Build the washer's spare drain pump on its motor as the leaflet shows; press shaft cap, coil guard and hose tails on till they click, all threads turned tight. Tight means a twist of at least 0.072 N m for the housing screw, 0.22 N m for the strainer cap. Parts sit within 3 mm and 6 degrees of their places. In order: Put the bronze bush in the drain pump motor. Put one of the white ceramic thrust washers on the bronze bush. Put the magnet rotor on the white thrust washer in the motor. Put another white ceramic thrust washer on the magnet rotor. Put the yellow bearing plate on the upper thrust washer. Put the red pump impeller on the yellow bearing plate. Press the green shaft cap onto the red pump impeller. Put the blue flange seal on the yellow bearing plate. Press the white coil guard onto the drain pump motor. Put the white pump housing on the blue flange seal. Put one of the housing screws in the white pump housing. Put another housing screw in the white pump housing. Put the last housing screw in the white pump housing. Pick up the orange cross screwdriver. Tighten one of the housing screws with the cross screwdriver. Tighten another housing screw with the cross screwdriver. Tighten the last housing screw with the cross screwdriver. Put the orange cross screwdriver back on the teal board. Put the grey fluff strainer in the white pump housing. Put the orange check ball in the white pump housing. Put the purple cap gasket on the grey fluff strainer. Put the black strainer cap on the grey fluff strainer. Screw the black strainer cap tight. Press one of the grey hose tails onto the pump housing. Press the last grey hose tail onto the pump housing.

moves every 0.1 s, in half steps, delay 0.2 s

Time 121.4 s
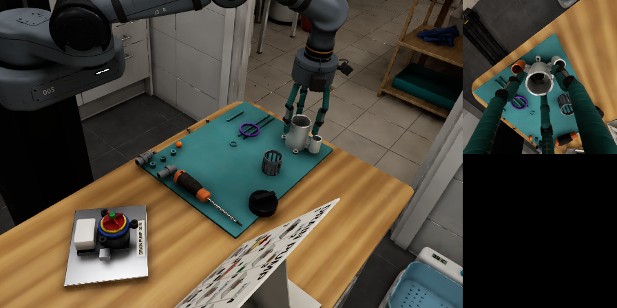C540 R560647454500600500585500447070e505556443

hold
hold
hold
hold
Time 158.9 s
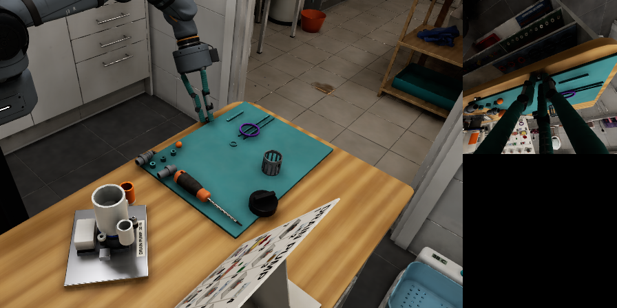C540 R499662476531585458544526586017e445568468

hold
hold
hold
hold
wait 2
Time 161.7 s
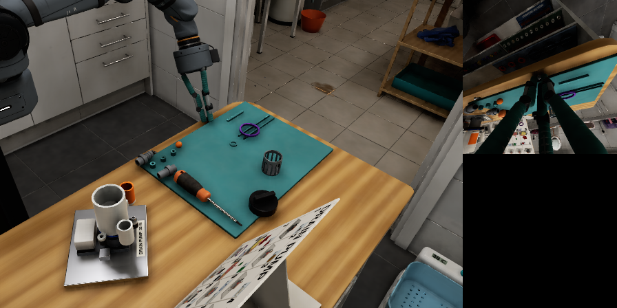C540 R499662476530586458544526586011e445568468

R490450474508506500500
R478446448512512504500
R468444424516516506500
R463444406520518508500
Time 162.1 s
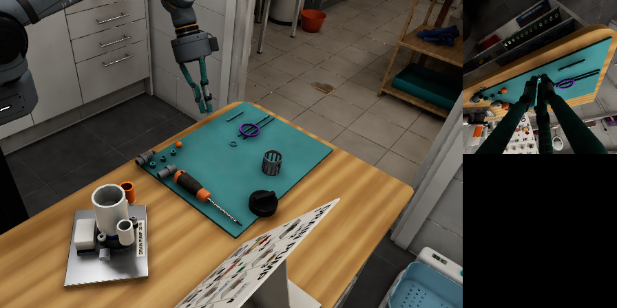C540 R497651472530587462546522586011e444558463

R459444398524520510500
R459448396524520512500
R459450396522520514500
R457450396522520514500
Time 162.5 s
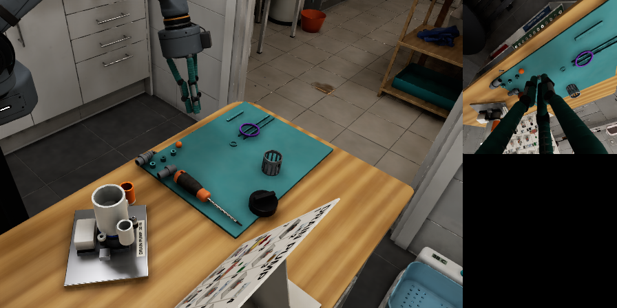C540 R489639451522594474557510582011e441538440

R457452396522520516500
R457454392522520516500
R459458392520520514500
R459460394518520512500
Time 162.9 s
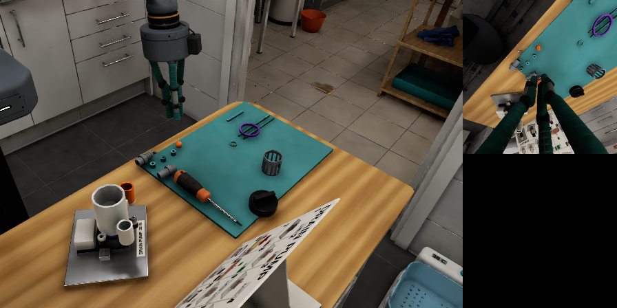C540 R479628428510599488567502574011e435522412

R457462392516520512500
R457464390520520504500
R461468390524520494500
R459472388528520490500
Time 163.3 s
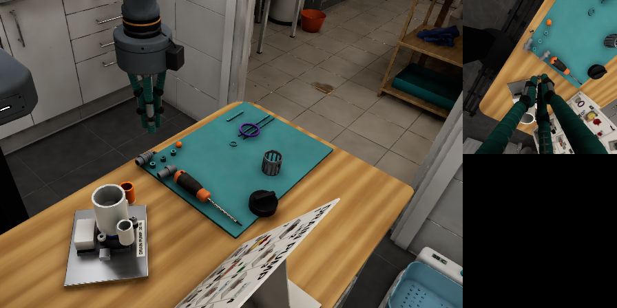C540 R470619405502600502577497563011e424514389

R459478388530520488500
R461486390534520488500
R461494388536518488500
R461506388536518490500
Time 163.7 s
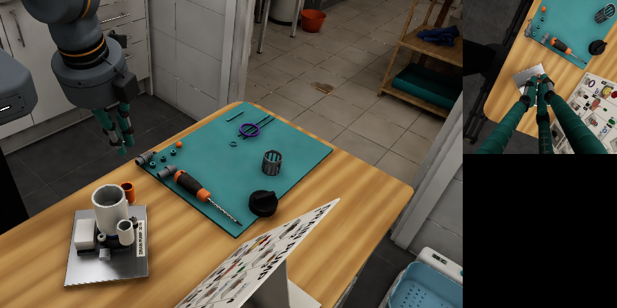C540 R460614381512597523585478548011e405509368

R463520392536518490500
R471540408534516490500
R478558428530512492500
R488574458526512496500
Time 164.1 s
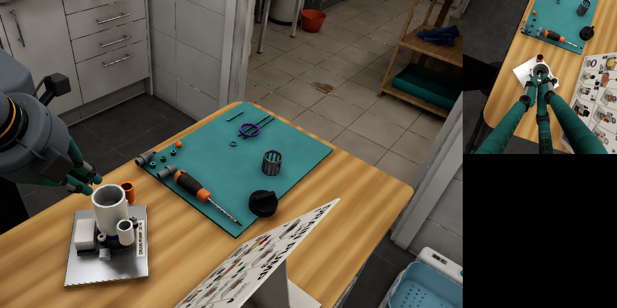C540 R452616357524585546588460526011e397512348

R500584484522512498500
R508582508518510498500
R514572522514508498500
R514552524506506500500
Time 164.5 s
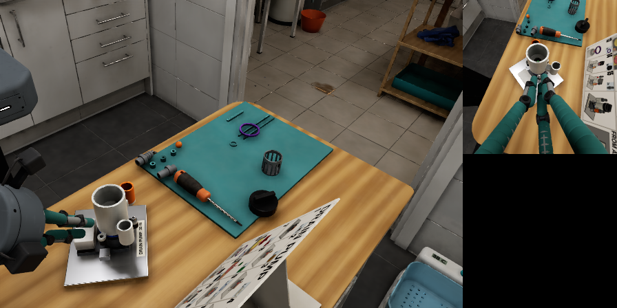C540 R450633349532573561588454509011e403527328

R510532520500502500500
R504516514
hold
hold
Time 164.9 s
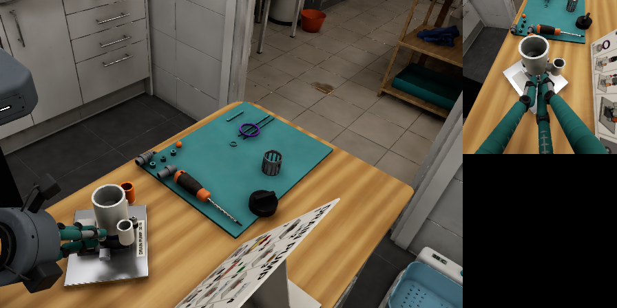C540 R453643354534569563588453504011e410537322

R500500502
hold
hold
hold
hold
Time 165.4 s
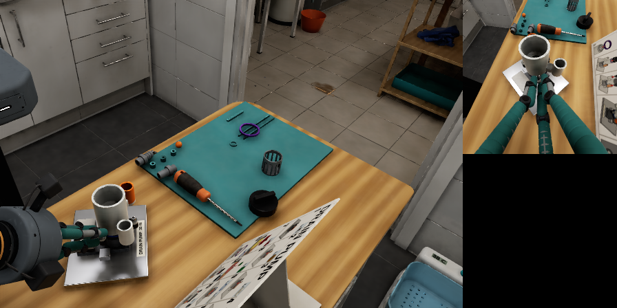C540 R453643354534570563588453504011e410537323

R500504502
R500508502
R500508502
R500508502500500502500
R500510502
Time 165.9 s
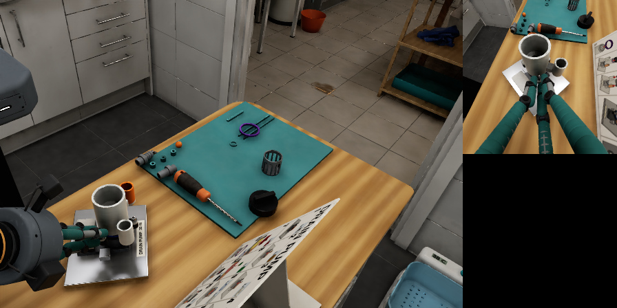C540 R453644354534570563588453504011e411538323

R502510502
R502508500
R500508500
R498508500
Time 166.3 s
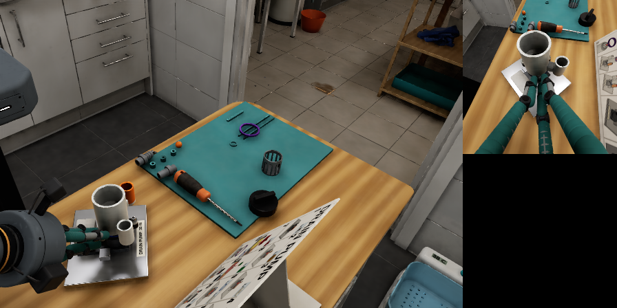C540 R453646355534570563588454504011e412540322

hold
R498502502
R500500500
hold
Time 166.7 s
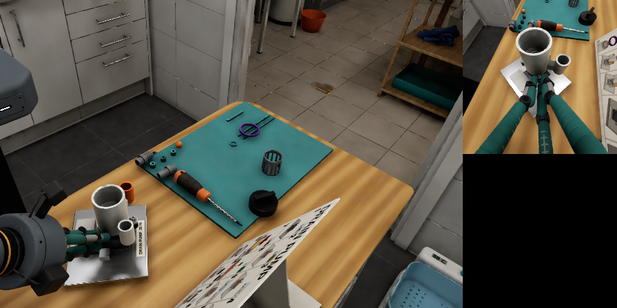C540 R453647355534570563588453504011e412541322

hold
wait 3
R498500502500500500510
R498500502500500500506
hold
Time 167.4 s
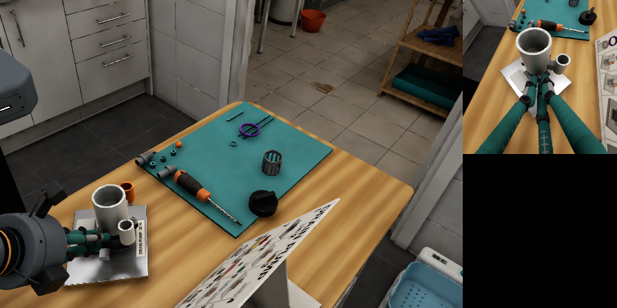C540 R453647355534570563588454504011e412541322

hold
hold
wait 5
R494488488
R490474478
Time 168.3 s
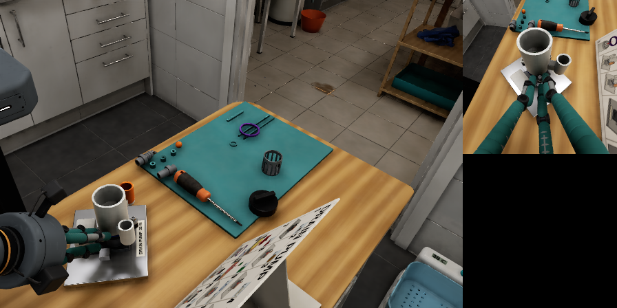C540 R453647355534570563588454504017e412541322

R488466480
R492462488
R498448496
R500434500
